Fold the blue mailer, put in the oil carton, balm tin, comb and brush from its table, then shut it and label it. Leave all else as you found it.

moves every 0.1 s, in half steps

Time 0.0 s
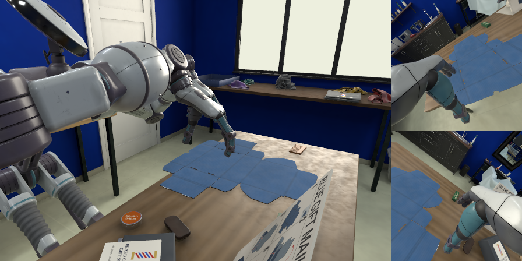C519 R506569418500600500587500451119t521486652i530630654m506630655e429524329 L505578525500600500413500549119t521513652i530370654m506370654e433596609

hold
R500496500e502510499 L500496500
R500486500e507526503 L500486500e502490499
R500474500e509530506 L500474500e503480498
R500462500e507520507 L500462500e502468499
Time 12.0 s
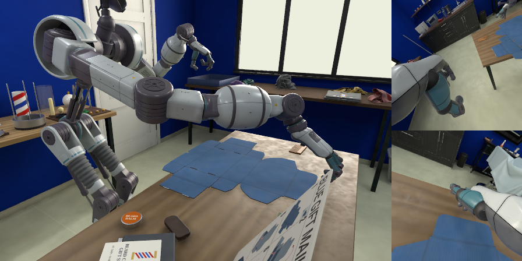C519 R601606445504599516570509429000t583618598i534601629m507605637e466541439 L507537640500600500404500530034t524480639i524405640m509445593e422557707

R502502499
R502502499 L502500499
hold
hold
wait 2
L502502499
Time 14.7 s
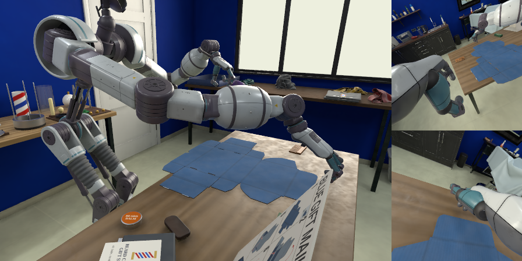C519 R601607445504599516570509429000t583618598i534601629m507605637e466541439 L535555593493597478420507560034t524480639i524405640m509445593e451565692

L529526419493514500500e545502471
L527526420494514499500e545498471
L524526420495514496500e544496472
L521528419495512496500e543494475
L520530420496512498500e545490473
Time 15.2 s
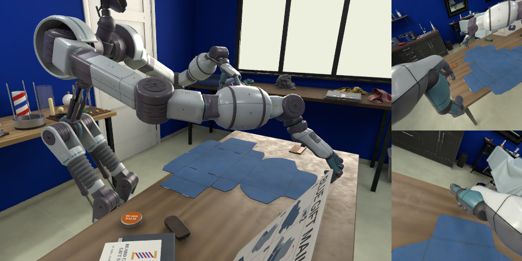C519 R601607445504599516570509429000t583618598i534601629m507605637e466541439 L541562571490597476429510570034t524480639i524405640m509445593e465563684

L519530423496514498500e545484473
L518530424498514497500e543482475
L515532428499512496500e540480474
L513532432500510497500e539478475
L512532438502510496500e538474478
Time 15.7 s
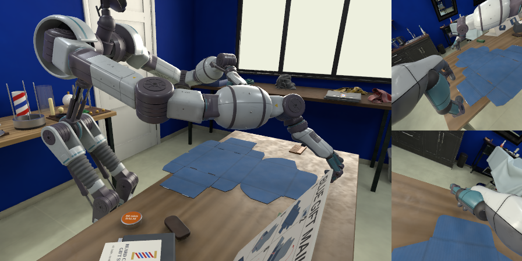C519 R601606445504599516570509429000t583618598i534601629m507605637e466540439 L546571551489597479438510578034t524480639i524405640m509445593e477558676

R500502500 L511534443502510496500e537474479
L512534448502510496500e535472480
L512536455504510495500e533472481
L513534459504508492500e532470483
L512534465505508494500e530470484
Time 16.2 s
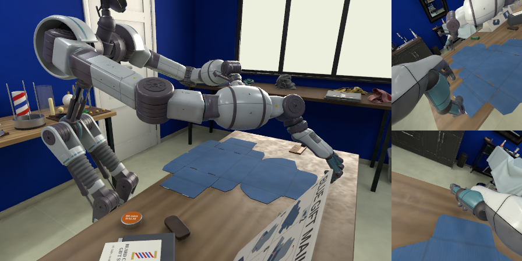C519 R602607445504599516570509429000t583618598i534601629m507605637e466541439 L549581539491598484446509584034t524480639i524405640m509445593e488550670

L513530469504508495500e527468483
L512532475504506495500e524470486
L512530479505506494500e522470487
L514530485505504494500e522470487
L515524490505504494500e519470489
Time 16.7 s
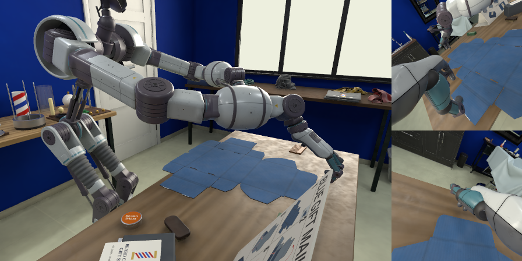C519 R602607445504599516570509429000t583618598i534601629m507605637e466541439 L553589533495599490451507587034t524480639i524405640m509445593e495542666

L513524494507504495500e516474489
L513522494507504495500e516474489
L512520496505504497500e514476492
L512518499504502495500e511480495
L511514502504502495500e508482494
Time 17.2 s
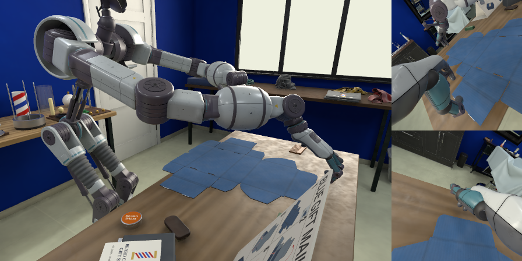C519 R602607445504599516570509429000t583618598i534601629m507605637e466541439 L556595532499600495454504589034t524480639i524405640m509445593e499535663

L508512501505502497500e508484494
L508510501e507486495
L506510501502500499500e505490497
L506504501e503492498
L503504500502502499500e502496499
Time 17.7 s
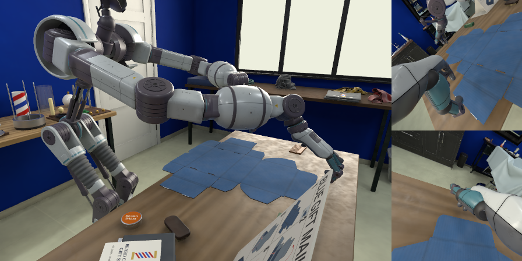C519 R602607445504599516570509429000t583618598i534601629m507605637e466541439 L558597533501600497455503589034t524480639i524405640m509445593e500532662

hold
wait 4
L497500500
hold
hold
hold
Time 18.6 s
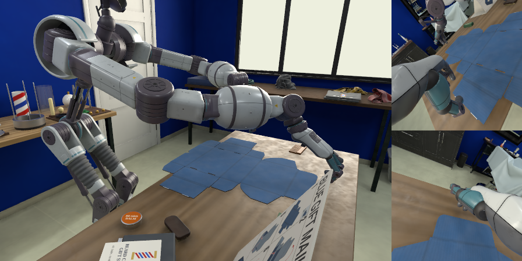C519 R601607445504599516570509429000t583618598i534601629m507605637e466541439 L558597533501600498456502590034t524480639i524405640m509445593e500532662

L501552502
L501598502499498498500
L500590503
L501546502e499514496
L500526500
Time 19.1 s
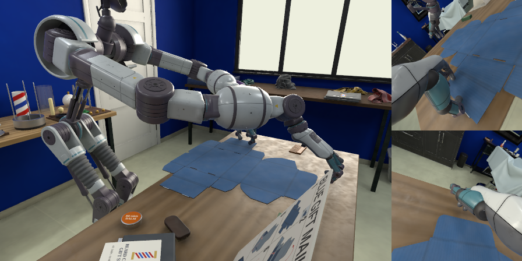C519 R602607445504599516570509429000t583618598i534601629m507605637e466541439 L558612533501600497455503589034t524479638i524405640m509445593e499538660

L498530501
L500540500t500501502
L500548500
L501548502
L501548502
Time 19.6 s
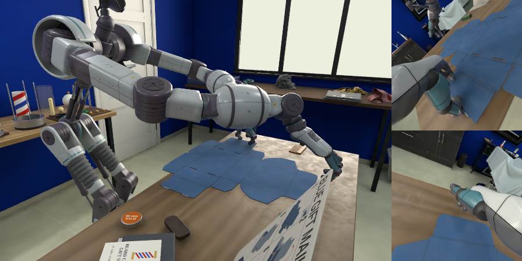C519 R601606446504599516570508429000t583618598i534601629m507605637e466541439 L558613533502600497455503589033t523479636i523404639m509445593e499539660

Li500500502
hold
R506508498 Lt501501504
R500520497500502500500 Lt500501504
R495534496
R498536497 Lt499501504i499499502
